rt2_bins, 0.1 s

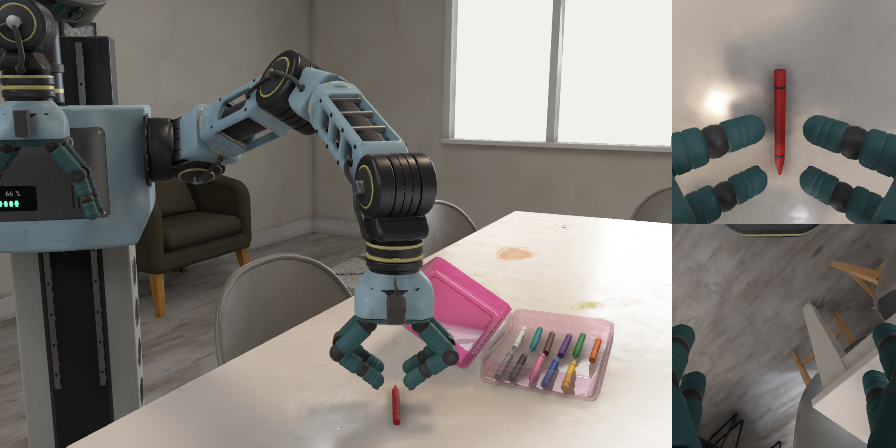R 345 45 196, 0 0 -100, 0 100 0, 112, tips 19 -66 131, 19 66 131, -19 66 131, -19 -66 131. L 574 442 22, 1 0 -100, -26 -97 0, 20, tips 19 18 109, 19 -18 109, -19 -18 109, -19 18 109. Camera 1244 252 336, -96 18 -19, 19 98 -1

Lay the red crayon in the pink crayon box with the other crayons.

0 128 128 123 128 128 128 0 128 128 128 128 128 128 128 128 128 128 128 128 128 128 128 128 128 128 210 128 128 128 128 128 128 128 128 128 128 128 128
